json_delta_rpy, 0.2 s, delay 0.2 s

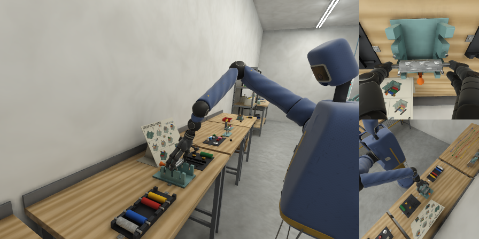R 732 79 966, 34 6 -94, -7 100 4, 135, tips 0 -76 178, 15 80 177, -15 83 177. Base. Camera 124 909 1455, 58 -79 -21, -80 -60 5

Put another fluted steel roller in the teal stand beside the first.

{"arm": {"position": {"x": 0.0, "y": 0.1, "z": -4.8}, "grip": 0.79}}
